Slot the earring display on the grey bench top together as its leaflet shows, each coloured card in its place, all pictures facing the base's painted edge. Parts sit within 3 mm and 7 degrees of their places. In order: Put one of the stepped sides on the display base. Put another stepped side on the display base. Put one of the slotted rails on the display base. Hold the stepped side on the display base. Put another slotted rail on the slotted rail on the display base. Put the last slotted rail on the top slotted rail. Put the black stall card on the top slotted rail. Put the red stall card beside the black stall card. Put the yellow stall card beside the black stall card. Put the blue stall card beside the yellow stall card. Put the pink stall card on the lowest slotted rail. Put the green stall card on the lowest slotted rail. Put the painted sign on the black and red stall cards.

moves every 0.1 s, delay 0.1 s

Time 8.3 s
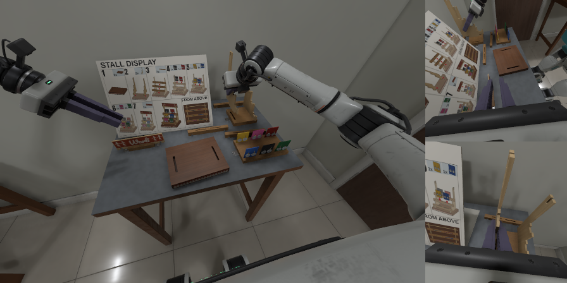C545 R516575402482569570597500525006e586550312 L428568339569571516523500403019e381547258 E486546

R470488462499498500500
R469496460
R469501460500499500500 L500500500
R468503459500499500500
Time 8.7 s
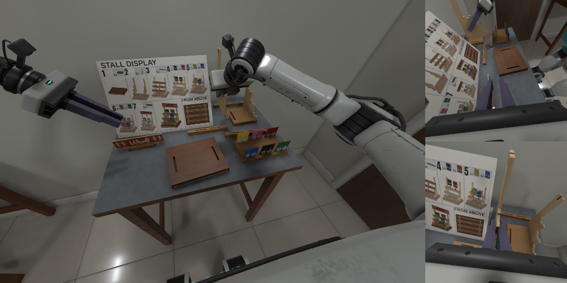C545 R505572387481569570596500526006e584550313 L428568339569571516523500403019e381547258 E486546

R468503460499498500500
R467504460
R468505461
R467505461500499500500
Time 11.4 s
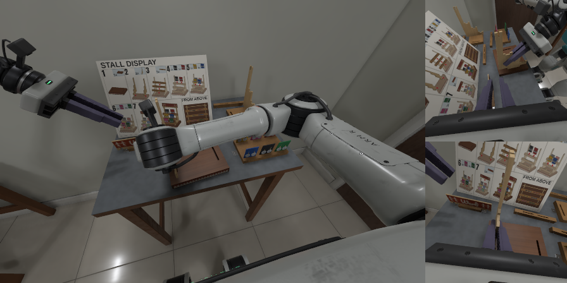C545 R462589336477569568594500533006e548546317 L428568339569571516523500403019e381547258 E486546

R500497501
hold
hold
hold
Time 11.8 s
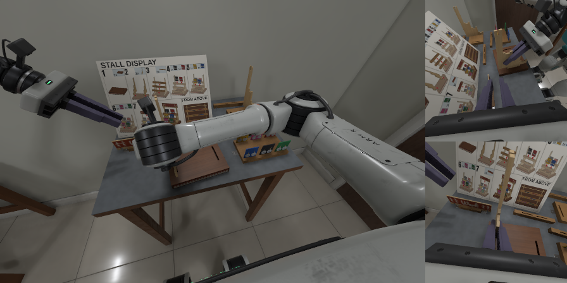C545 R462588336477569568594500533006e548546317 L428568339569571516523500403019e381547258 E486546

R500502499
R500504499
R500505499
R500504500
R500503500
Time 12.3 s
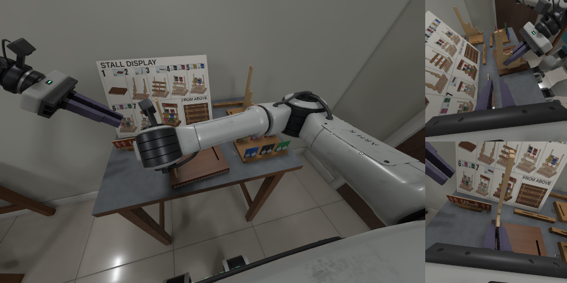C545 R462589336477569568595500533006e547547317 L428568339569571516523500403019e381547258 E486546

hold
hold
R500504500
R500507500
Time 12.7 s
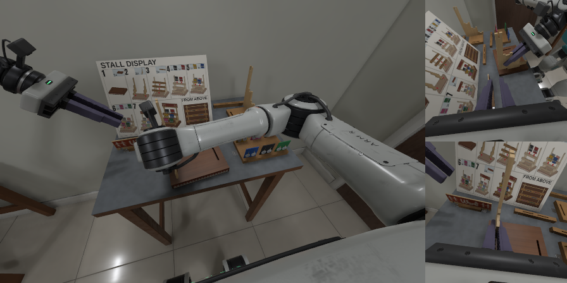C545 R462590336477569568594500533006e548547317 L428568339569571516523500403019e381547258 E486546

R500508500
R500506500
hold
hold
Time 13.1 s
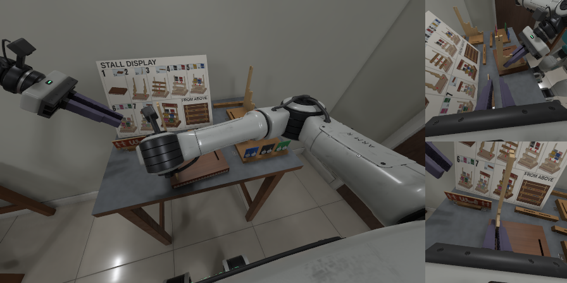C545 R462593336477569568594500533006e548549317 L428568339569571516523500403019e381547258 E486546

hold
R500502500500500500518
hold
hold
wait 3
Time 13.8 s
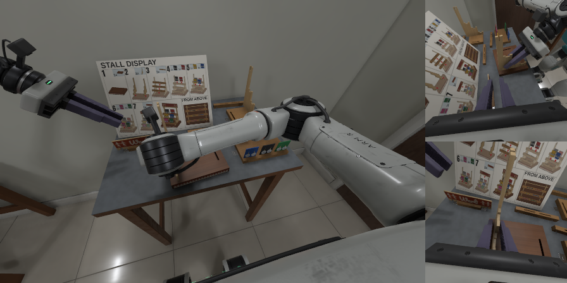C545 R462593336476569568594500533024e548549317 L428568339569571516523500403019e381547258 E486546

hold
hold
R502492493e499487502
R506483484e498475503
R510473474e497460503
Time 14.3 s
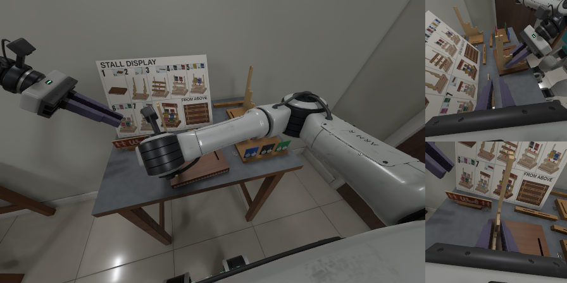C545 R463591334476569569594500533024e548546317 L428568339569571516523500403019e381547258 E486546

R515467469499501500508e498452501
R521464469498501499500e502451498
R527466475498501499500e512450496
R534475488e525459495
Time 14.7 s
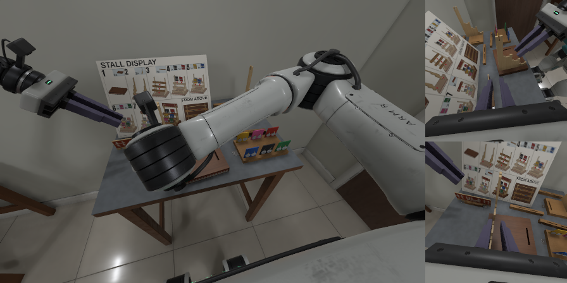C545 R472575320477570568595500532032e549522317 L428568339569571516523500403019e381547258 E486546

R539485503498502499500e539478498
R541496518
R541504530498501499500
R540508536498501499500
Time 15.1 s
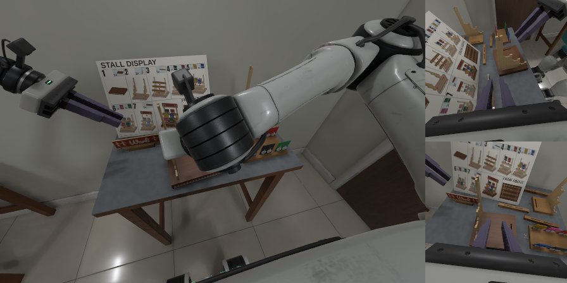C545 R487572324478571567595500531032e564517316 L428568339569571516523500403019e381547258 E486546

R538506538499502500500
R537504539499502500500
R537503540
R537501541499501499500
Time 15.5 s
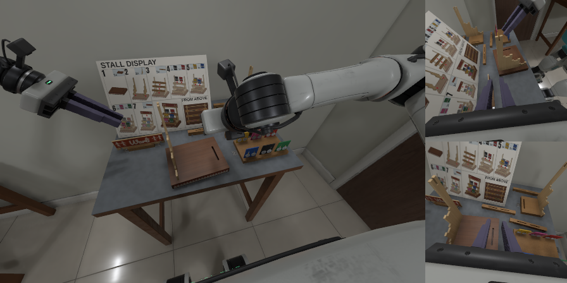C545 R504574341480573566596501529032e589523312 L428568339569571517523500403019e381547258 E486546

R536499541
R534498542499501500500
R534497542499502500500
R534496542
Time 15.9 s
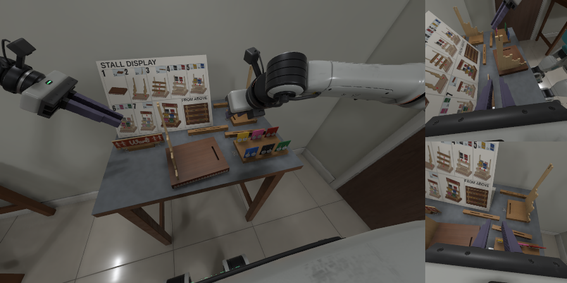C545 R519574359481574564596501528032e605527303 L428568339569571517523500403019e381547258 E486546

R533496542500501500500
R533497543499501500500
R532498544499501499500e503499497
R530501544499502499500e500498500
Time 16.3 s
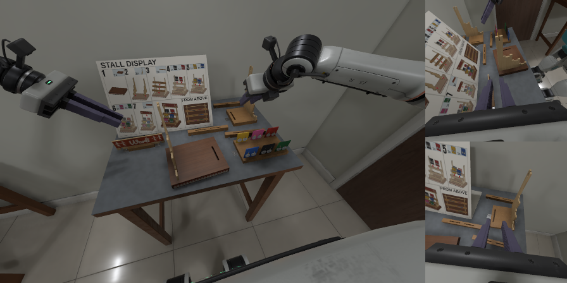C545 R534573378482575563597501526032e611529298 L428568339569571517524500403019e381547258 E486546

R528504544
R522509541
R515513535500501500500
R507513524
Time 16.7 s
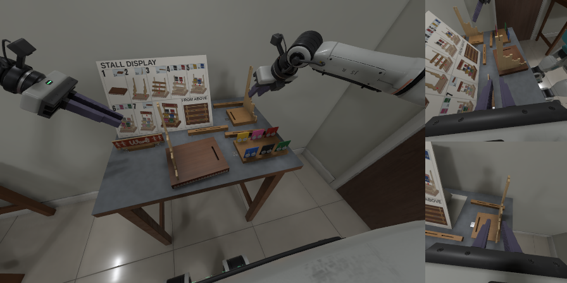C545 R545575397484576562597501525032e609530300 L428568339568571517524500403019e381547258 E486546

R501511514
R498506506
hold
hold
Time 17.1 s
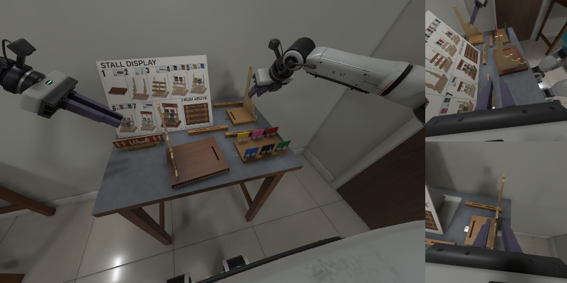C545 R546579402484576563597501524032e606532303 L428568339568571516524500403019e381547258 E486546

hold
R500500500
hold
R499503503
R498510508
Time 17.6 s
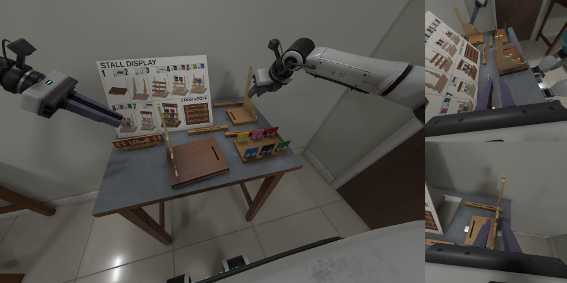C545 R546580403484576563597500524032e605532303 L428568339569571516523500403019e381547258 E486546

R497518513499500499500
R496524518
R495524520
R496521518501501500500
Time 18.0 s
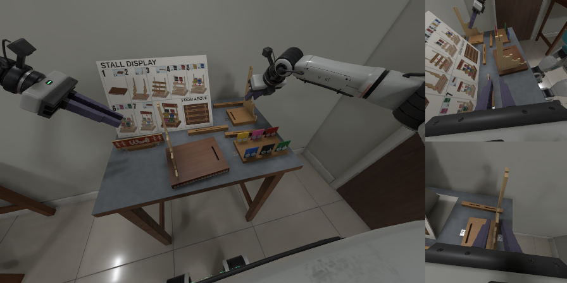C545 R545588409485577562597500524032e601534306 L428568339568571516523500403019e381547258 E486546

R497516513
R498511508
R499506505
hold
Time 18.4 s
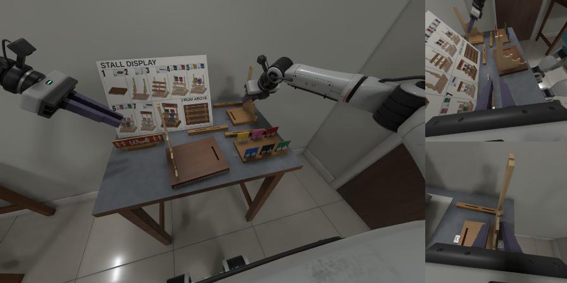C545 R543594414485577563597500523032e595538310 L428568339568571516523500403019e381547258 E486546

hold
R500500500500500500468
hold
hold
hold
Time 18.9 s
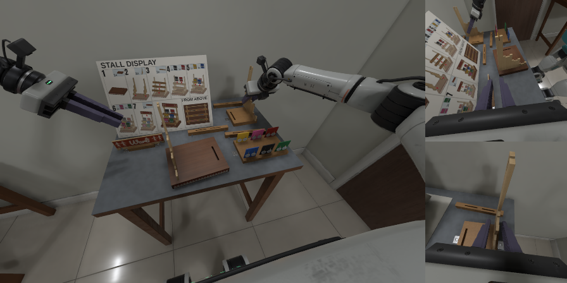C545 R543594414485577563597500523015e595538310 L428568339569571516523500403019e381547258 E486546

hold
hold
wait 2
R500491500
R499480499
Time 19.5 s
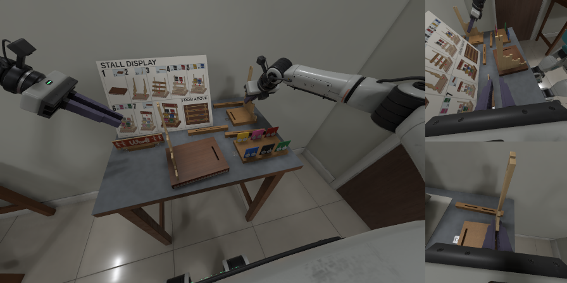C545 R543594414485577562597500523006e595538310 L428568339569571516523500403019e381547258 E486546

R497470497500499500500
R493466492e502484499
R484470481500499500500e505482496
R473478470500499500500e504487497
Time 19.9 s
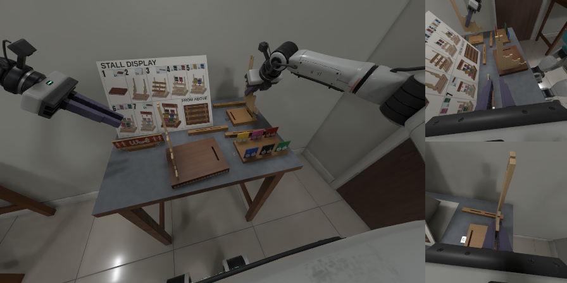C545 R539579410484576563597500525006e596530309 L428568339568571516523500403019e381547258 E486546

R467489463499498500500
R465495460499498500500
R465501458499498500500
R465503458500498500500
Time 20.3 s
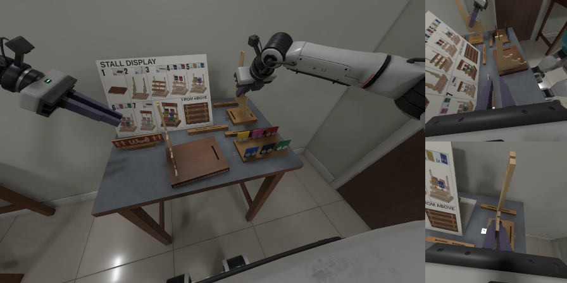C545 R527576395483577562596500527006e598528308 L428567339569571516523500403019e381547258 E486546

R467503457500498500500
R469504455499498500500
R470504454499498500500e492494504
R471505454499498500500
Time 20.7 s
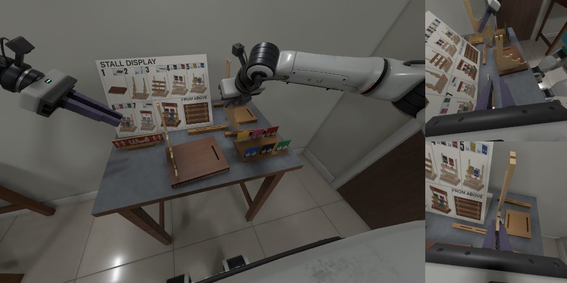C545 R511578373481576562596499530006e595527309 L428567339569571516523500403019e381547258 E486546

R474506453499498500500
R476509453499498500500
R479513459
R483518468500499500500
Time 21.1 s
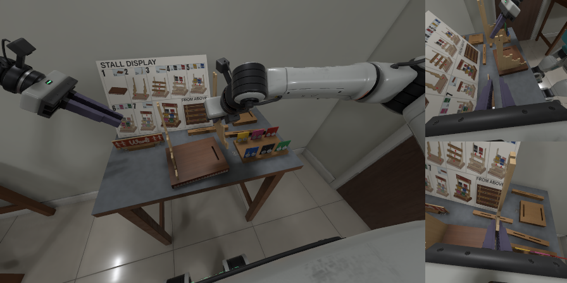C545 R501581355480576561595500532006e591527311 L428568339569571516523500403019e381547258 E486546

R489519481
R495515491499499500500
R499508497499499500500
hold
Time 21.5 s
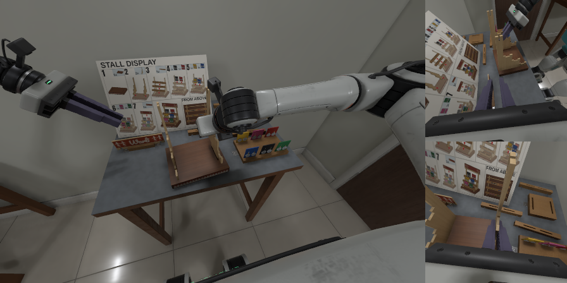C545 R497588348479577561594500533006e586531314 L428568339569571516523500403019e381547258 E486546

R500500500
hold
R500500500
R500501500
R501502500
R501504500501500500500
R500505500
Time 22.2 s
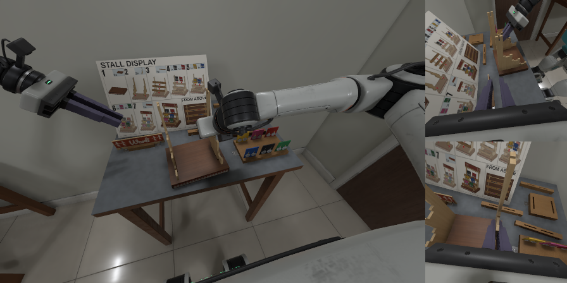C545 R497589348479577560594500533006e586531313 L428568339569571516523500403019e381547258 E486546

hold
R500501500
hold
hold
R500504500e500497500
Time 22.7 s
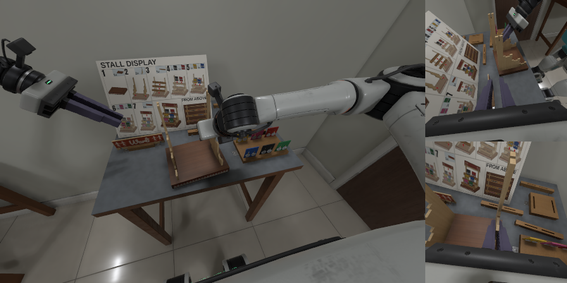C545 R497590348479576561594499533006e586532314 L428568339569571516523500403019e381547258 E486546

R500507500e500499500
R500507501e499503501
R500505501500500500518
hold
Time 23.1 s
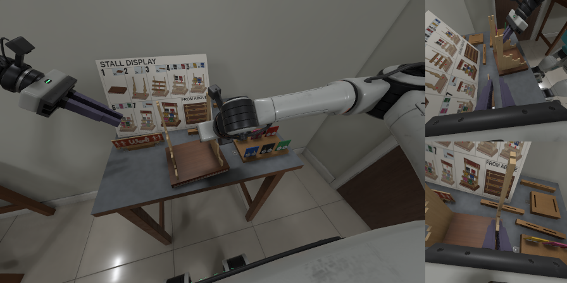C545 R498593348479576561594499533006e586533314 L428568339569571516523500403019e381547258 E486546

R500502500
hold
hold
hold
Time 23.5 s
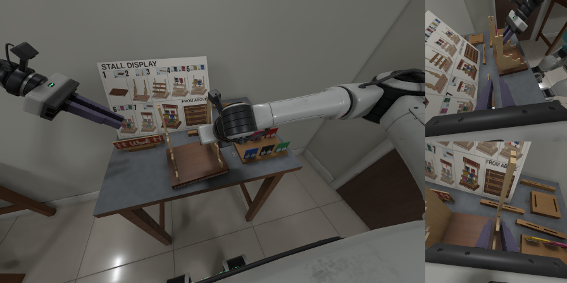C545 R497595348479576561594500533024e586534314 L428569339569571516523500403019e381548258 E486546

hold
hold
R501494495500497500500
R503486489500493500500
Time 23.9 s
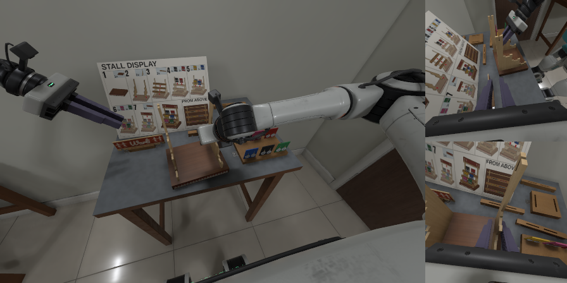C545 R497595348479576561594500533024e586534314 L428569339569571516523500403019e381548258 E486546

R505477484500488501500
R507472480500484501508
R511468481501483501500
R514468485501483501500
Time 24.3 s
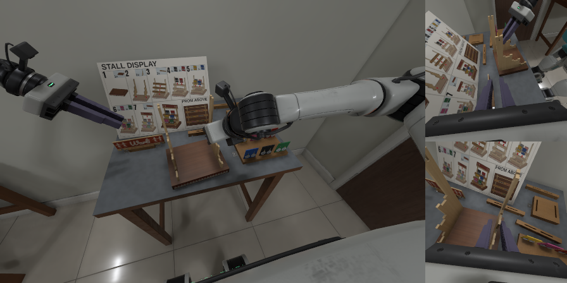C545 R500586342468576557587500548024e596530309 L428569339569571516523500403019e381548258 E486546

R517474496500483501500
R520481508500484501500
R521490520500484501500
R521497527500483501500
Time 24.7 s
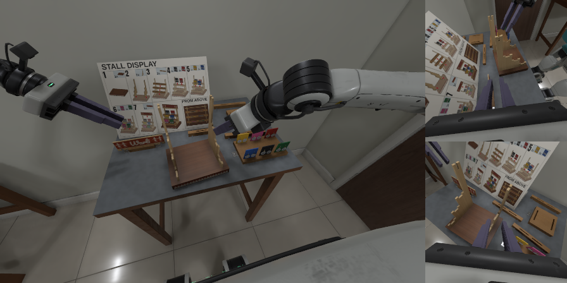C545 R507574339454575548573501569032e612528297 L428569339569571516523500403019e381548258 E486546

R523500529500482501500
R524501529501482501500
R525501528502482501500e505504494
R526502527501482501500e501503499
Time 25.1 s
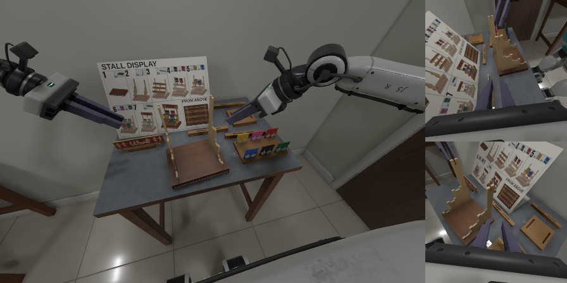C545 R518574353441574532549502587032e620532289 L428569339569571517524500403019e381548258 E486546

R526504525501483501500e496504505
R525508523501482501500e493505508
R523516520502482501500e490509513
R519525515502482501500e487511515
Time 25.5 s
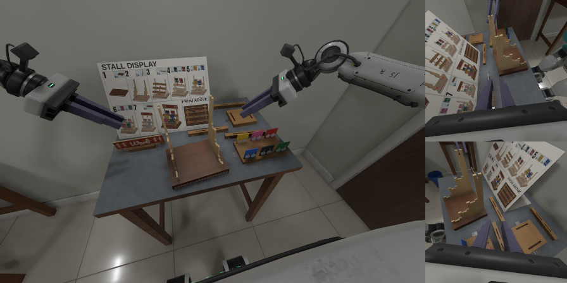C545 R530576364432572516524502597032e617535292 L428569339568571517524500403019e381548258 E486546

R513533510501483501500
R509537506501483500500
R505535502501485500500
R502530500501487500500
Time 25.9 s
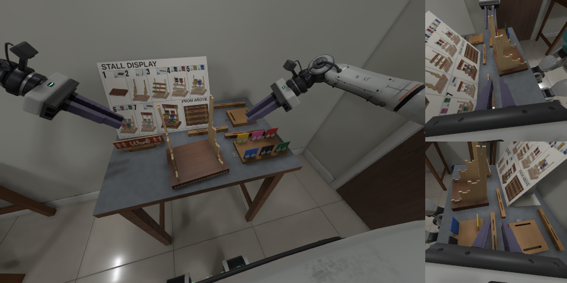C545 R535589367430571500501501600032e611539298 L428569339568571517524500403019e381548258 E486546

R501521499501491500500
R500513499501495500500
R500507500501497500500
hold
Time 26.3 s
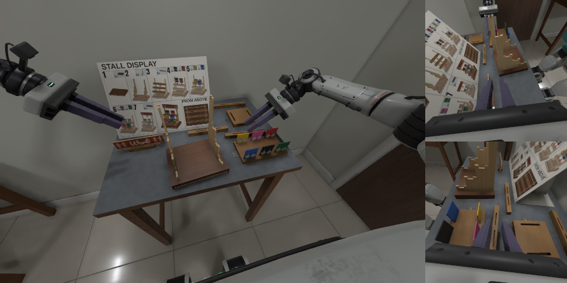C545 R535599367430570490486500599032e606544302 L428569339568571516524500403019e381548258 E486546

hold
hold
R501506499
R501512499500501499500
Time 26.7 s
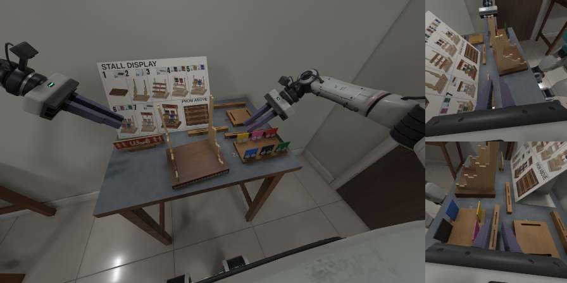C545 R535599367430570490485500599032e605544303 L428569339569571516523500403019e381548258 E486546

R501515500
R500515500
R500512500
R500508500
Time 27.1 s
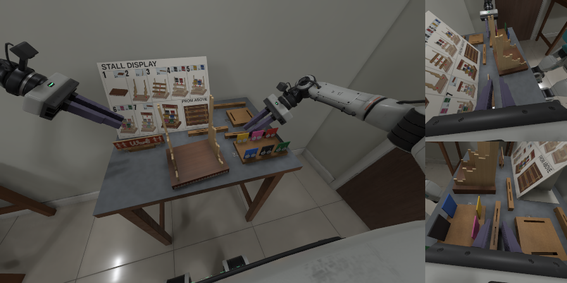C545 R536605367430571490486500599032e605546303 L428569339569571516523500403019e381548258 E486546

hold
R500501500
R500500500500500500468
hold
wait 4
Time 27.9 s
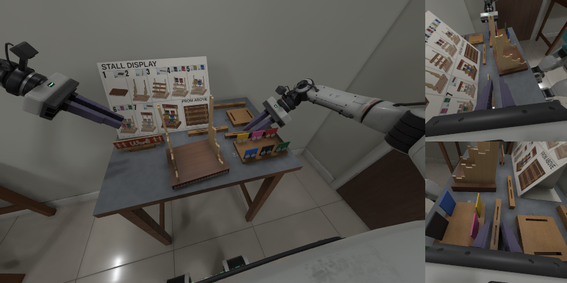C545 R536607367430571490486500599032e605547303 L428569339569571516523500403019e381548258 E486546

hold
hold
hold
hold
R500490500
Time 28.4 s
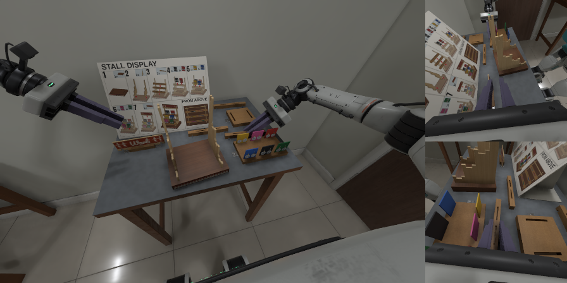C545 R536607367430571490486500599017e605547303 L428569339569571516523500403019e381548258 E486546

R500478500
R499464499500499500500
R498454496499497500500
R496450492499497500500e502478501
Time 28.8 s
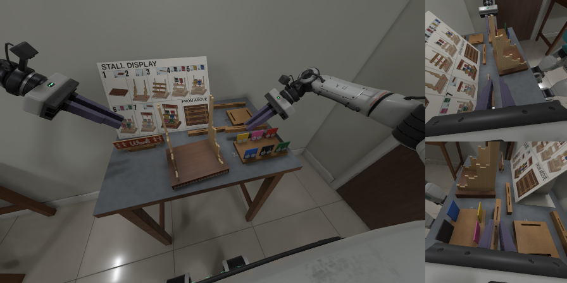C545 R535596367430571490485500599017e606544302 L428569339569571516523500403019e381548258 E486546

R492451487500497500500
R487456480500497500500
R482463472500497500500
R477474465500496501500
